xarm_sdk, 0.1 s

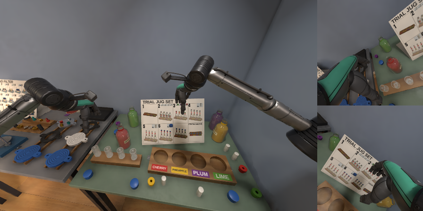R 530 -144 323, 0 0 -100, 100 0 0, 75, tips 15 2 125, 21 92 126, 4 92 125, -12 93 122, -27 94 107. L 497 255 281, 0 0 -100, -100 0 0, 96, tips 15 12 123, 21 -106 124, 4 -106 125, -13 -107 122, -28 -104 102. Base. Head -4 29. Camera 118 -10 598, 84 -6 -54, -7 -100 0
right.set_servo_cartesian([530.2, -143.9, 323.1, -179.9, -0.1, 90.0])
right.set_gripper_position(666)
right.move_thumb(15.0, 1.8, 125.0)
right.move_index(21.0, 92.2, 125.6)
right.move_middle(4.1, 91.9, 125.3)
right.move_ring(-12.4, 93.3, 121.7)
right.move_little(-27.3, 94.1, 107.2)
left.set_servo_cartesian([496.9, 255.3, 280.8, 180.0, 0.1, -90.0])
left.set_gripper_position(850)
left.move_thumb(15.1, 12.0, 123.1)
left.move_index(21.1, -105.7, 124.2)
left.move_middle(4.0, -106.2, 125.3)
left.move_ring(-12.5, -106.9, 121.5)
left.move_little(-28.1, -104.4, 102.2)
base.move(0.0, 0.0, 0.0)
head.move(-4.3, 29.5)

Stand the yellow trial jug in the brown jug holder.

right.set_servo_cartesian([530.2, -141.4, 323.6, -180.0, 0.0, 90.0])
right.set_gripper_position(669)
right.move_thumb(15.2, 1.6, 124.9)
right.move_index(21.0, 92.5, 125.6)
right.move_middle(4.0, 92.1, 125.3)
right.move_ring(-12.5, 93.0, 121.7)
right.move_little(-27.2, 94.4, 107.9)
left.set_servo_cartesian([497.0, 257.7, 280.2, 179.9, 0.0, -90.0])
base.move(6.6, -25.0, 3.0)
